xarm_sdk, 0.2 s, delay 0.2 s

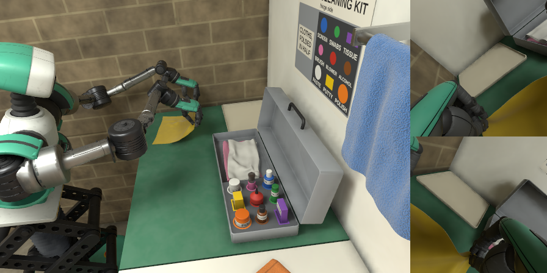R 616 154 98, 14 3 -99, 99 -7 13, 0, tips 17 37 124, 22 51 125, 8 48 125, -13 47 121, -27 49 109. L 657 348 94, 13 -6 -99, -96 24 -14, 0, tips 17 -36 123, 22 -48 125, 4 -44 124, -12 -47 122, -28 -49 110. Base. Camera 432 -885 707, 17 82 -55, 96 -27 -10
right.set_servo_cartesian([616.0, 154.4, 97.6, 172.3, -2.1, 86.4])
right.set_gripper_position(0)
right.move_thumb(16.8, 36.7, 123.6)
right.move_index(22.2, 50.7, 125.2)
right.move_middle(7.7, 47.8, 125.4)
right.move_ring(-12.6, 46.7, 121.4)
right.move_little(-27.4, 48.7, 109.1)
left.set_servo_cartesian([657.5, 347.7, 94.3, -172.2, -1.4, -104.3])
left.set_gripper_position(0)
left.move_thumb(16.5, -36.1, 123.5)
left.move_index(21.5, -48.0, 124.9)
left.move_middle(4.3, -44.2, 123.8)
left.move_ring(-12.3, -46.8, 121.7)
left.move_little(-28.0, -49.3, 109.6)
base.move(0.0, 0.0, 0.0)

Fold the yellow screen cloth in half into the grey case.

right.move_thumb(18.9, 67.4, 109.0)
right.move_index(19.0, 32.9, 116.5)
right.move_middle(5.3, 38.4, 120.0)
right.move_ring(-12.6, 47.0, 121.4)
right.move_little(-27.5, 48.3, 109.1)
left.move_thumb(19.4, -66.3, 109.3)
left.move_index(18.6, -29.7, 115.6)
left.move_middle(5.0, -38.2, 120.1)
left.move_little(-27.9, -49.3, 109.6)
